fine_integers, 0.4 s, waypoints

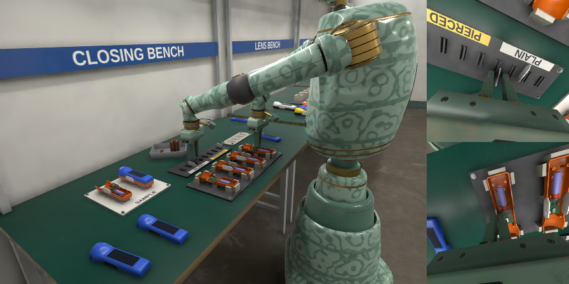R 340 -36 48, 2 0 -100, 37 93 0, 6. L 592 81 30, -1 0 -100, 21 98 0, 18. Base. Camera 248 1013 452, 25 -90 -35, -97 -25 -5
33955,-3580,4816,5832,30672,8,600,59164,8080,2956,-3330,-31166,-48,1800,0,0,0

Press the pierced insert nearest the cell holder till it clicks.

33734,-2828,5943,2313,31138,-862,3700,59202,8085,2896,-3337,-31234,25,0,8,-1,2
